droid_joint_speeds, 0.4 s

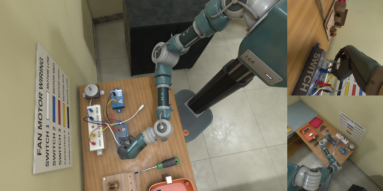R joints 24 20 -55 89 -38 -64 13, 604 -106 79, 53 -71 -47, 82 58 5, 1, tips 18 35 106, 19 56 108, 6 46 62, -10 43 56, -22 42 51. Torso joints 823. Base. Camera 578 -34 865, -25 -22 -94, -77 64 6

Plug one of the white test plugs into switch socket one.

[-0.01, -0.01, 0.00, -0.02, -0.02, 0.01, 0.02, 1.00, 0.000, 0.000, 0.000, 0.000, 0.000, 0.000, 0.000, 0.000, 0.000, 0.000, 0.000, 0.000, 0.000, 0.000, 0.000, 0.000, 0.000, 0.000, 0.000]
